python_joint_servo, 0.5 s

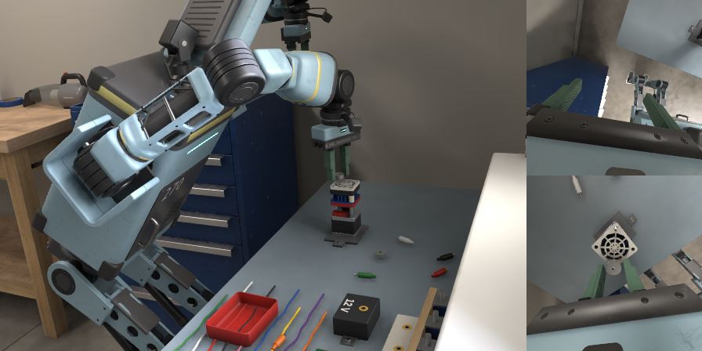R joints 159 -5 -117 80 -49 71 104, 486 77 147, 0 0 -100, -56 -83 0, 33. L joints 58 125 10 113 -45 105 -155, 309 417 342, 0 0 -100, 0 -100 0, 110. Torso joints 283. Base. Camera 783 -1174 599, -34 88 -33, 94 33 -9
right.servo_j([2.779, -0.088, -2.038, 1.402, -0.849, 1.248, 1.816])
right.gripper.move(0.033)
left.servo_j([1.004, 2.187, 0.166, 1.976, -0.779, 1.829, -2.704])
left.gripper.move(0.110)
torso.move(0.283)
base.move(0.000, 0.000, 0.000)

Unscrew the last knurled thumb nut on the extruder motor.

right.servo_j([2.727, -0.063, -1.960, 1.403, -0.934, 1.304, 2.086])
right.gripper.move(0.017)
left.servo_j([1.010, 2.188, 0.167, 1.974, -0.776, 1.834, -2.704])
torso.move(0.282)
